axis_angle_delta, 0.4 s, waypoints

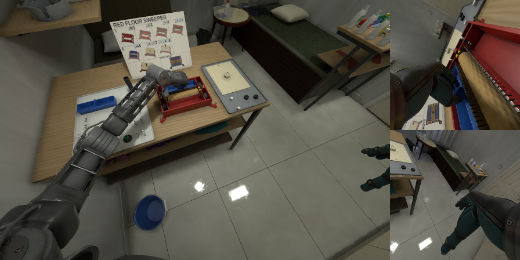R 449 -410 1077, -1 0 -100, 96 -29 -1, 96, tips 15 -12 123, 21 106 124, 4 106 125, -13 107 122. L 766 296 894, 43 29 -85, -64 76 -6, 21, tips 15 -29 124, 24 -65 126, 7 -65 126, -10 -40 65. Base. Head 19 61. Camera 222 21 1445, 45 15 -88, 32 -95 0

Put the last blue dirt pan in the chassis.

right position: 0.0 0.0 0.0
left position: -3.9 5.8 3.9; rotation: -0.34 0.92 -0.21 2.4; gripper: 2.2; thumb: 0.0 0.1 0.0; index: 0.0 -0.1 0.0; middle: 0.0 -0.1 0.0; ring: 0.0 0.0 0.1
base: 0.0 0.0 0.0
